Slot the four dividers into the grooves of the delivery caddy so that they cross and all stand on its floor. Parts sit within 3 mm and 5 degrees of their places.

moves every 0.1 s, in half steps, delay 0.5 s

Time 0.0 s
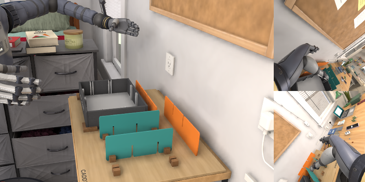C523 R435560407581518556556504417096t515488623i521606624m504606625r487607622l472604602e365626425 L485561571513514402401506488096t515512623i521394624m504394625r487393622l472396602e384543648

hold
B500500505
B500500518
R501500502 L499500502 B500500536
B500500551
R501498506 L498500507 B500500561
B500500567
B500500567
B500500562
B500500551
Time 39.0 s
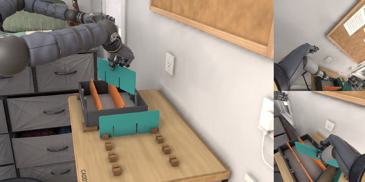C523 R478583505472589536568492573000t515537624i524551625m504550625r491538559l480538554e428545406 L456561619547514413412506454096t515512623i521394624m504394625r487393622l472396602e334543656

R485504545500462500500
R485504545500462500500e540492553
R485506545500462500500
R485508543500462500500
R485510543500462500500
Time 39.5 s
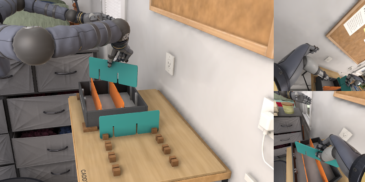C523 R474585517461589523537492592000t515537624i524551625m504550625r491538559l480538554e440543418 L456561619547514413412506454096t515512623i521394624m504394625r487393622l472396602e334543656

R485510543500464500500
R485514539500466500500
R487516533500470500500
R490518523500474500500e516502547
R495518514500480500500
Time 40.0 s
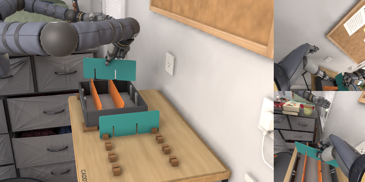C523 R469586528456589508502492600000t515537624i524551625m504550625r491538559l480538554e450543434 L456561619547514413412506454096t515512623i521394624m504394625r487393622l472396602e334543656

R498510506
R498502500500496500500
hold
hold
R504510502502502502500
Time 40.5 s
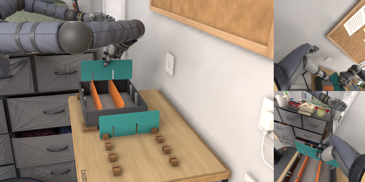C523 R467591536455589496476492597000t515537624i524551625m504550625r491538559l480538554e456545448 L456561620547514413412506454096t515512623i521394624m504394625r487393622l472396602e334543656

R506520504502502504500
R506526504502500506500
R502528502500500506500
R502530500
R502528500500500502500
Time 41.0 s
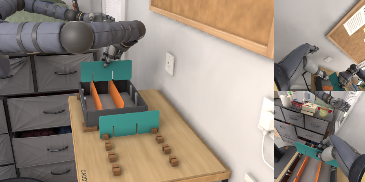C523 R467592536455589496474492596000t515537624i524551625m504550625r491538559l480538554e456546449 L455561619547514413412506454096t515512623i521394624m504394625r487393622l472396602e334543656

R502520500
R504514500
R500512500500500496500
R494514500501500492500
R492518497503500492500
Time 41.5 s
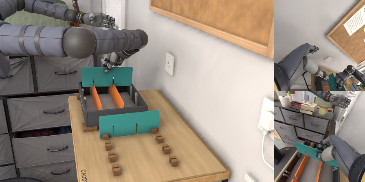C523 R467599536451587496475490596000t515537624i524551625m504550625r491538559l480538554e457551451 L455561620547514413412506454096t515512623i521394624m504394625r487393622l472396602e334543656

R492520497503500492500e497500488
R496514498e498496494
hold
hold
hold
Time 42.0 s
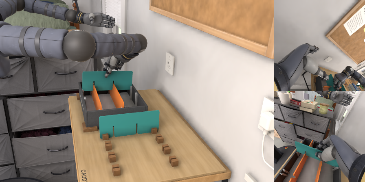C523 R467604536454589497474490596000t515537624i524551625m504550625r491538559l480538554e457552450 L455561620547514413412506454096t515512623i521394624m504394625r487393622l472396602e334543656

R498520502498500498500
R498542502
R498548500498500498500
R500540500
R500530500
R500520500
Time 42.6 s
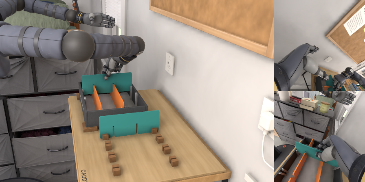C523 R467606536456590497474491596000t515537624i524551625m504550625r491538559l480538554e457552449 L455561620547514413412506454096t515512623i521394624m504394625r487393622l472396602e334543656

hold
hold
hold
Rt502519493i497491496m501490495l500499500
Rt501506498i499497499m500497498l500499500
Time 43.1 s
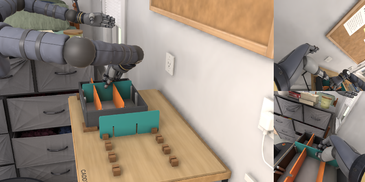C523 R466617536457590496474492596000t515537624i524551625m504550625r491538559l480538554e457557451 L456561620547514413412506454096t515512623i521394624m504394625r487393622l472396602e334543656

Rt500499500i500501500m500501500l500501500
Rt500498500i501503500m500502500l500501500
Rt500497500i501505501m500503500
Rt500496500i500505501m500504500l501500500
Rt500489500i500511500m500513500r500501503l501500502
R498500500t500482500i501521500m501523501r500500503l500500503
Rt500476500i500524500m502524500r500502505
Rt500478500i499527500m502523500r500501504l500500502
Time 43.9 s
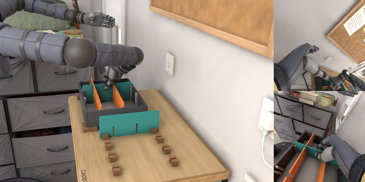C523 R466617536457590496474492596003t515535624i524553625m503552625r490538559l479539554e457557451 L455561620547514413412506454096t515512623i521394624m504394625r487393622l472396602e334543656

Rt500475500i499526499m502524500l500500502
Rt500480499i499520499m501520500
Rm501518499r500501501l500500501
Rt500495498l500501501
Ri500503499
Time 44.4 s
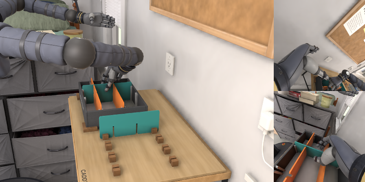C523 R466617536457590496474492596051t515512625i525579626m505578626r491539563l479539557e457557451 L455561620547514413412506454096t515512623i521394624m504394625r487393622l472396602e334543656

Ri500503499m500501500
Rt500511501i500492500m500492500
R500498500t500518502i500486501m500488500
Rt500517501i500487500m500488500
R500496500t500513500i500488500m500488500
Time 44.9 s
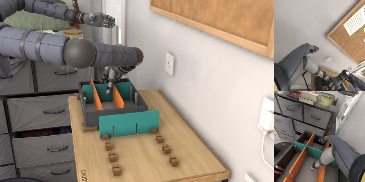C523 R466617536457590496474492596096t515489623i524603625m506606625r491540566l478539559e457557451 L456561620547514413412506454096t515512623i521394624m504394625r487393622l472396602e334543656

R500496500t500512500i500488500m500488500
R500496500t500513500i500488500m500488500
R500480500t500511500i500488500m500488500e500484498
R500450498t500503500i500495500m500488500e500470494
R503432486500502494500t500502500i500495500m500495500e494462475
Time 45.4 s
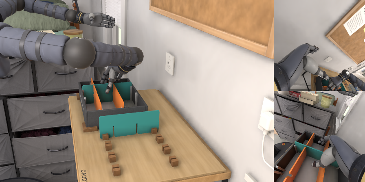C523 R466617536457590496474492596071t515506624i524590625m506594625r491540566l478539559e457557451 L456561620547514413412506454096t515512623i521394624m504394625r487393622l472396602e334543656

R511434459503502482500t500502500m500495500e482462445
R519448433508502471500t500505499i500496499m500498499e470468420
R524468416509502467500t500501500i500499500m500498500e459480407
R529480408509502465500t500505499i500497499m500497499e451488406
R531488406509502465500t500499500i500501500m500500501e448496414
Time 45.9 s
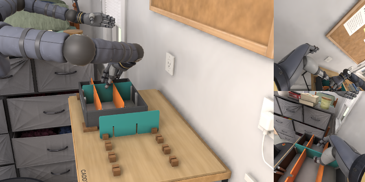C523 R467610536458591496474492596039t515520624i524574625m506574625r491540566l478539559e456552448 L456561620547514413412506454096t515512623i521394624m504394625r487393622l472396602e334543656

R529494406509502465500e442502417
R529496406509502465500
R527498406507502464500
R527502406507502464500
R529508408509502465500
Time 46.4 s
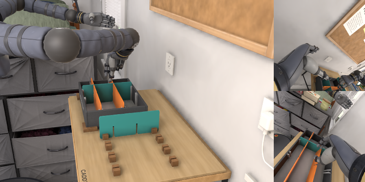C523 R474600516486599504474493596031t515524624i524570625m506570625r491540566l478539559e445547425 L456561619547514413412506454096t515512623i521394624m504394625r487393622l472396602e334543656

R529512408509502465500
R529516414507502464500
R524522422506502468500
R519528437506502474500
R513534455506502478500
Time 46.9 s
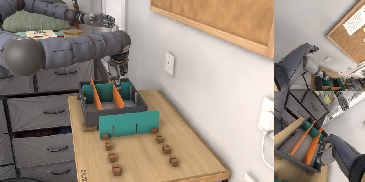C523 R483599491519597512474494596034t515522624i524572625m506572626r491540566l478539559e427550405 L455561619547514413412506454096t515512623i521394624m504394625r487393622l472396602e334543656

R508530473503500484500
R505516488501500492500
hold
hold
hold
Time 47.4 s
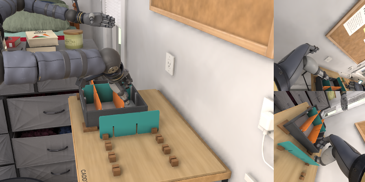C523 R490605471546587517474494597034t515522624i524572625m506572626r491540566l478539559e412553396 L455561619547514413412506454096t515512623i521394624m504394625r487393622l472396602e334543656

hold
R498520502t500502501i500498501m500496500
R500540502t500504501i500497501m500494500
R500548500t500504500i500496500m500494499
R500542500t500506500i500494500m500494500
R500530500t500505500i500494500m500494500
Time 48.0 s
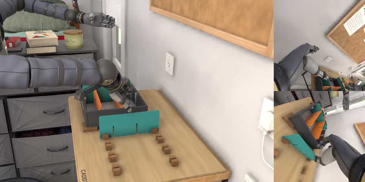C523 R492608469551584518474495596034t515522624i524572625m506572626r491540566l478539559e411553396 L456561620547514413412506454096t515512623i521394624m504394625r487393622l472396602e334543656

R500518500t500505500i500495500m500495500
Rt500505500i500494500m500494500
Rt500505500i500494500m500494500
R498500500t500505500i500494500m500494500
Rt500505500i500494500m500494500
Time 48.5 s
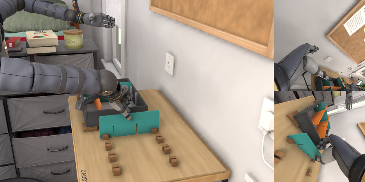C523 R492618469551584518474495596022t515528625i524566626m506564626r491540566l478539559e413553397 L456561619547514413412506454096t515512623i521394624m504394625r487393622l472396602e334543656

Rt500505500i500494500m500495500
Ri500494500m500499500
Rt501510497i499496498m500495497l501500499
Rt502519492i498492496m499491494r499500497l501500497
Rt503526488i497490494m499487492
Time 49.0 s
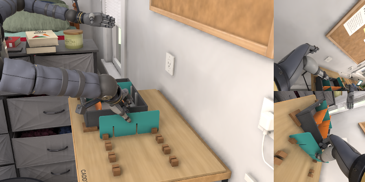C523 R491619469551584518474495596005t515535625i524557626m506555626r491540566l478539559e413553397 L456561619547514413412506454096t515512623i521394624m504394625r487393622l472396602e334543656

Rt503524489r500500497
Rt503524489i497488495m498486493r500500497l500500498
Rl501501498
Rr500498497l501499498
Ri497489495m497488494
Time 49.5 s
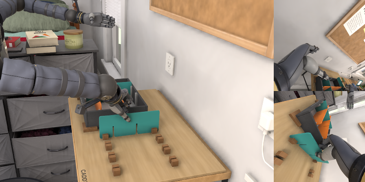C523 R491619469551584518474495596000t515539624i524552625m506553625r490540564l479539557e413553397 L456561619547514413412506454096t515512623i521394624m504394625r487393622l472396602e334543656

Rr500498498l501498500
hold
Rm502488493
Rm502487493
hold
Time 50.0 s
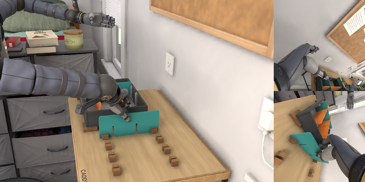C523 R491619469551584518474495596000t516539624i524552625m507552625r490539560l479539554e413553397 L456561619547514413412506454096t515512623i521394624m504394625r487393622l472396602e334543656

hold
hold
hold
R500466500
R500430500
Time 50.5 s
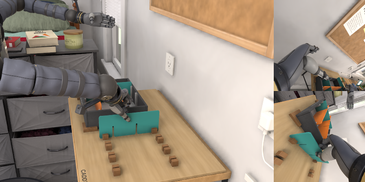C523 R491619469551584518474495596000t516539624i524552625m506552626r490538559l479538554e413553397 L456561619547514413412506454096t515512623i521394624m504394625r487393622l472396602e334543656

R500406500
R498398502
R495398512
R488408529
R476434556
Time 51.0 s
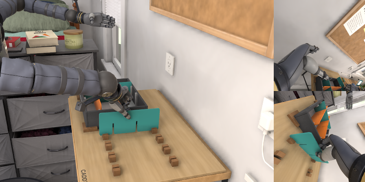C523 R492612469551584518474495596000t515539624i524552625m505552625r490538559l479538554e412553396 L456561619547514413412506454096t515512623i521394624m504394625r487393622l472396602e334543656

R464460582
R459478595
R456488599
R456496599e542490523
R457504595e548484528 Le500496498
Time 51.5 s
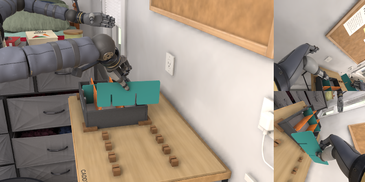C523 R489588475551584518474495597000t516539624i524552625m505552625r490538559l479538554e411552396 L456561619547514413412506454096t515512623i521394624m504394625r487393622l472396602e334543656

R459514587
R466522574
R476532552
R485534533
R491524515
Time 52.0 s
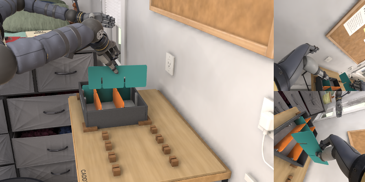C523 R478585499551584518474495597000t516539624i524552625m505552625r490538559l479538554e419551400 L456561619547514413412506454096t515512623i521394624m504394625r487393622l472396602e334543656

hold
hold
hold
R504508498500492502500
R506516496498484506500
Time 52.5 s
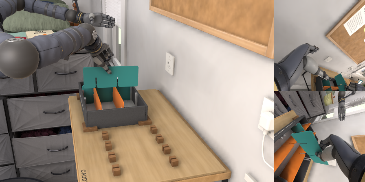C523 R471592514551584518474495597000t516539624i524552625m505552625r490538559l479538554e430549408 L456561620547514413412506454096t515512623i521394624m504394625r487393622l472396602e334543656

R506524498498488506500
R504528500498496506500
R502530500
R502526500500500502500
R502518500
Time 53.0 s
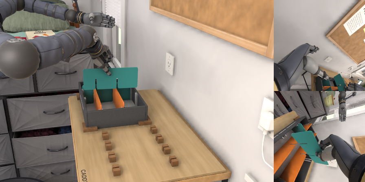C523 R472594514548585520469495595000t516539624i524552625m505552625r490538559l479538554e430550408 L455561619547514413412506454096t515512623i521394624m504394625r487393622l472396602e334543656

R502514500
R500514500500500496500
R496516500501500492500
R494520498503500492500
R492522497503500492500
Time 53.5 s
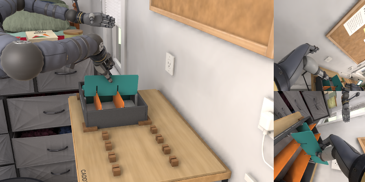C523 R472601514545587520467495594000t516539624i524552625m505552625r490538559l479538554e432551409 L455561620547514413412506454096t515512623i521394624m504394625r487393622l472396602e334543656

R494514498
R498506500
hold
hold
R498520502498500498500
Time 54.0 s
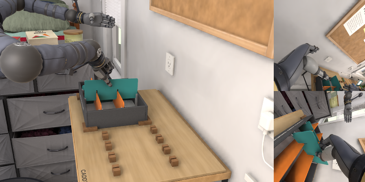C523 R472606514550584521467496594000t516539624i524552625m505552626r490538559l479538554e430553408 L455561619547514413412506454096t515512623i521394624m504394625r487393622l472396602e334543656

R498538502e510502507
R498544502498500500500
R500538500
R500532500
R500520500
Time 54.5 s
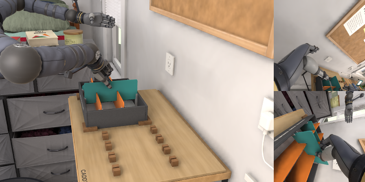C523 R471608514551583521467496594000t516539624i524552625m505552626r490538559l479538554e431553409 L455561619547514413412506454096t515512623i521394624m504394625r487393622l472396602e334543656

R500510500
hold
hold
R500500500t501513496i499494498m500493497l499500500
Rt501500500i500499500m500499500l500500501
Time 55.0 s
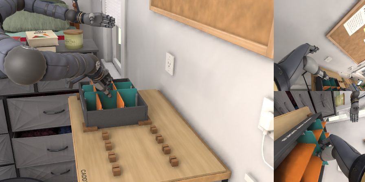C523 R471618514551584520467497594000t516539624i524552625m505552626r490538559l479538554e433555410 L456561619547514413412506454096t515512623i521394624m504394625r487393622l472396602e334543656

R500498500t500499500i500501500m500501500l501500500
R500496500t500498500i500503500m500503500l501500500
R500496500t500497499i500504499m500504499
R500490500t500493500i500509500m500510500r500500502l500500501
R500466500t500486500i500516500m500517500l500500502
R500440500t500489500m501514500r500501505l500501504
R496418498r500501503
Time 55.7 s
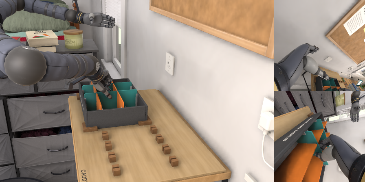C523 R471618514551584520467497594003t516536625i524554625m505554626r490538559l479538554e433555410 L455561619547514413412506454096t515512623i521394624m504394625r487393622l472396602e334543656

R488408495m501502500l500501503
R473412488r500501501
R457420481m501500500r500501501
R449434478r500501501
R449448478r500501501
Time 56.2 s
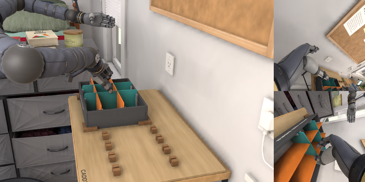C523 R471606514551584520467497594032t515523624i524571625m505571625r490538563l479538558e431552408 L456561620547514413412506454096t515512623i521394624m504394625r487393622l472396602e334543656

R455462481r500501501
R465472483r500501501
R481484491
hold
hold
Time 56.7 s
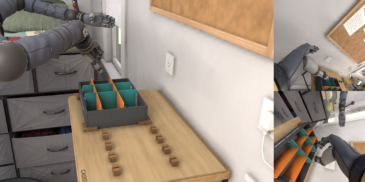C523 R460586509551583520467497594034t515522624i524571625m506571625r491540565l479539559e422550402 L455561619547514413412506454096t515512623i521394624m504394625r487393622l472396602e334543656

hold
hold
hold
hold
hold
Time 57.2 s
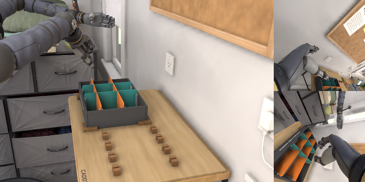C523 R455582507551584520467497594034t515522624i524571625m506571625r491540566l479539559e419550400 L456561619547514413412506454096t515512623i521394624m504394625r487393622l472396602e334543656

hold
hold
hold
hold
hold
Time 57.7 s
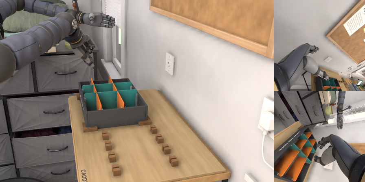C523 R455582507551584520467497594034t515522624i524571625m506571625r491540566l479539559e419550400 L455561619547514413412506454096t515512623i521394624m504394625r487393622l472396602e334543656

hold
hold
hold
hold
hold
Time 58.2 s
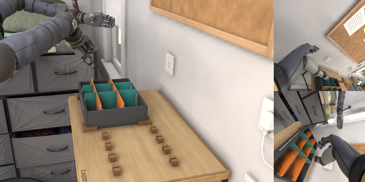C523 R455582507551584520467497594034t515522624i524571625m506571625r491540566l479539559e419550400 L455561619547514413412506454096t515512623i521394624m504394625r487393622l472396602e334543656

done
